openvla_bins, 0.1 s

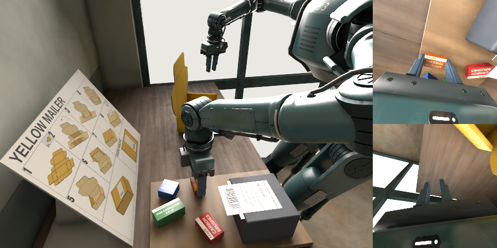R 116 -260 1055, -4 80 60, -82 32 -48, 24. L 31 154 589, 2 85 53, 20 51 -83, 49. Base. Camera 1296, -3 -85 -53

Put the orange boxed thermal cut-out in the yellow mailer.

128 128 128 128 128 128 56 128 117 121 128 128 128 102 128 128 128
